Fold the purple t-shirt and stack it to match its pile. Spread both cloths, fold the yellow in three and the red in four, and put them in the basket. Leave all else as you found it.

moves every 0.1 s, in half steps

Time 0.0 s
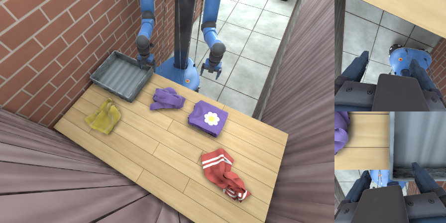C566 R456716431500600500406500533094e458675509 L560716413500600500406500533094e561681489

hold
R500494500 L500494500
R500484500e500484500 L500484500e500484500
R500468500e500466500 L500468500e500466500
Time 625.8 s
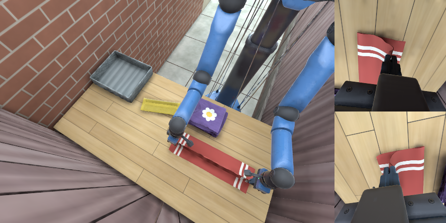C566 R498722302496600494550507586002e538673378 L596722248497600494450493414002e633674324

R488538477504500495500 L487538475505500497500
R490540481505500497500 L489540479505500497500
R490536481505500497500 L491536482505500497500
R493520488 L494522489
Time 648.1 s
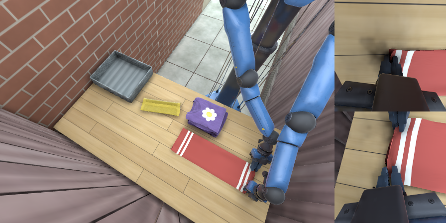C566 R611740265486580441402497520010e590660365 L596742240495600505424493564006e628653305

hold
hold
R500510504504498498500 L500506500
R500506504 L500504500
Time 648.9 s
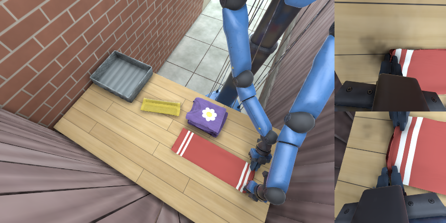C566 R610739266493581442401503515010e585666370 L595741240494600505424492564005e628656307

R475472516498484479500 L475472516
R475470516498484479500 L474470514502500504500
R476472515498486480500 L476474515504500503500
R477474512499490485500 L476474515505500504500
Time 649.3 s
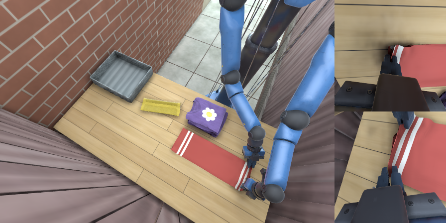C566 R605733269513580441402519504010e576675380 L590735244492599507424489564003e627659310

R477474512500494487500 L475474513
R477476512501494488500 L479476511502500504500
R486484508 L487484509
R496496505501498497500
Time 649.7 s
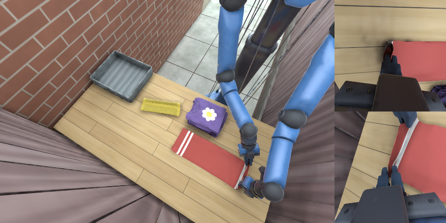C566 R600728272522578442404526500010e571678384 L585730246490599509424486564003e626660312

R500500500
hold
hold
hold
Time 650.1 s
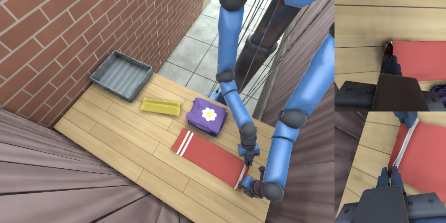C566 R600728272522579442404527500010e571678384 L585730246489599509424486564003e626660312

hold
R487484509499500498500 L486482508
R473466517500500496500 L472466515
R468462520502498495500 L468462520499500503500
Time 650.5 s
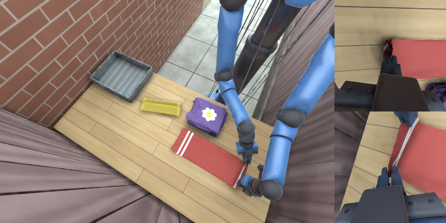C566 R598725273523578442404528500010e570680386 L582726248489599509424486564003e625661313

R467462518502498495500 L468462520
R468462517500498496500 L468462520
R468462517500498496500 L469462519498500501500
R468462517502500495500 L469462519
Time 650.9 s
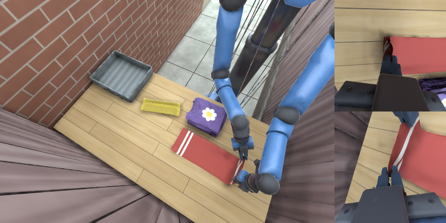C566 R589715278528577443406533498009e566682390 L574717253488599507424486564003e623662316

R468462517502500495500 L469462519
R469462519500498496500 L467462518499500503500
R471464518500498496500 L470464516
R482478509500500496500 L482478509
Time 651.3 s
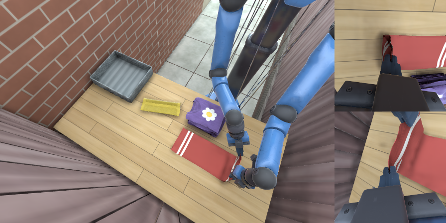C566 R584708281531576443407536498003e563683392 L569710256487599507424486564003e620662318

hold
R500500500 L500500500
hold
hold
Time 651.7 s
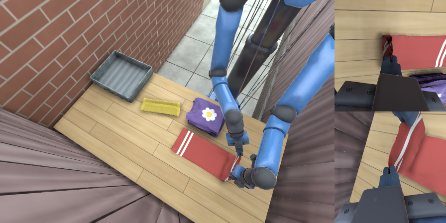C566 R583707282531576443407537498003e563683393 L568709256487599507425486564003e619662318

hold
B500492500
B500479500
B500465500
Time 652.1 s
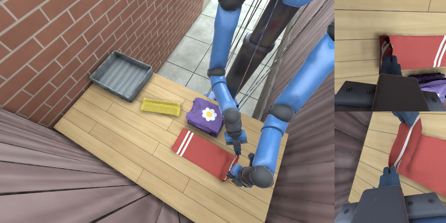C566 R581707283531576443407536498003e560683394 L566709257486599507425485564003e616662320

B501454499
B501447499
B501445499
B500447500
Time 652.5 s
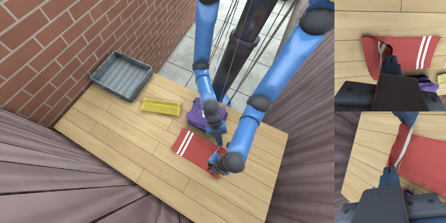C566 R556707296531576443407537498003e540683405 L541709271487599507425486564003e597662331

B500454500
L508500498 B500465500
B501478500
hold
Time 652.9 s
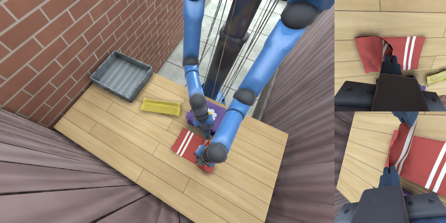C566 R545707303532576443407537498003e526683414 L530709278487599506425486564003e582662339

hold
hold
hold
hold
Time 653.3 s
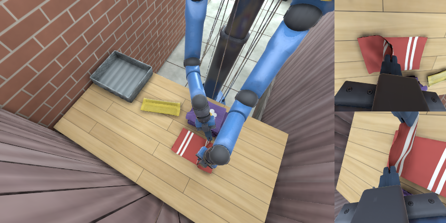C566 R547707302531576443407537498003e526683413 L532709276487599507425485564003e583662339

hold
hold
hold
hold
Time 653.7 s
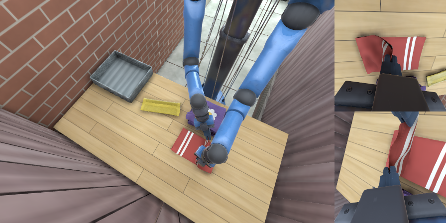C566 R545707303531576443407537498003e526683414 L530709278487599507425486564003e582662339

hold
hold
hold
hold
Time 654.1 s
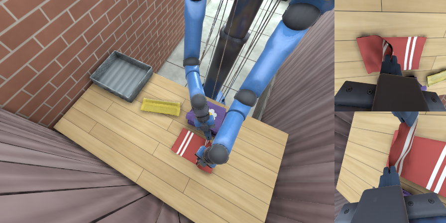C566 R546707303531576443407537498003e526683414 L531709277487599507425486564003e583662339

hold
hold
hold
hold
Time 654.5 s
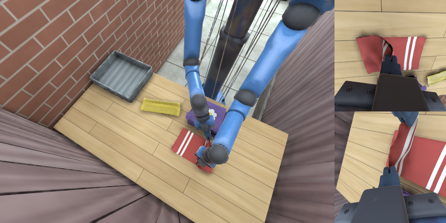C566 R546707303531576443407537498003e526683414 L531709277487599507425486564003e582662339

R487510509502500499500 L487510509497500499500
R475520516503498496500 L475520516
R469524519502498495500 L470524521496500497500
R469524519503498496500 L469524519495500498500
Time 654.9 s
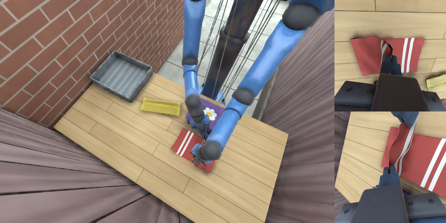C566 R540711306534576444408539498003e524684416 L525713281488599504424488564003e581663341

R472526520504498495500 L469524519
R473524517504498495500 L472524520497500499500
R473524517503498496500 L474524519495500498500
R472524520503498496500 L471524518495500498500
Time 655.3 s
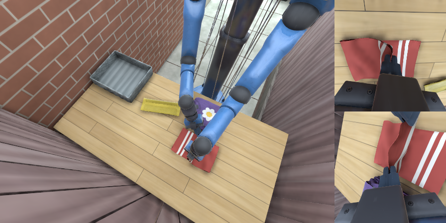C566 R534717310537576447409542497003e522685419 L519719285489599501424491565003e578664344

R470524521504498495500 L469524519
R471524518504498495500 L470524521496500497500
R469528519504498498500 L469526519495500498500
R469530519504496498500 L469528519493500499500
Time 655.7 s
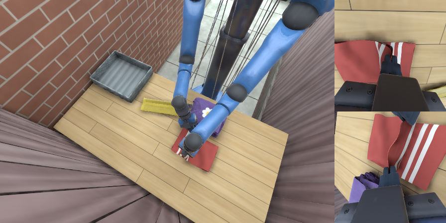C566 R528722314540577450411545497003e520685421 L513724288491600498424494565003e574663347

R469530519504496495500 L469530519494500497500
R470530521504498495500 L469532519494500497500
R470532521504498498500 L469530519495500498500
R471530518504498498500 L474528519495498498500
